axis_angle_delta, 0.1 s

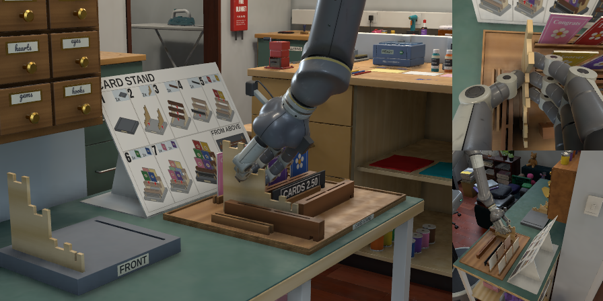R 553 -69 104, 57 -31 -76, -38 -92 9, 3, tips 0 -16 177, 30 10 179, 0 11 178, -30 11 179. Base. Camera 174 1230 448, 30 -93 -22, -95 -31 0

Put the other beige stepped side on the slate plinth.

position: 0.0 0.0 0.0; gripper: 0.0; thumb: 0.0 1.5 -0.7; index: 0.0 -0.7 -0.3; middle: 0.0 -0.5 -0.2; ring: 0.0 -0.9 -0.3
base: 0.0 0.0 0.0
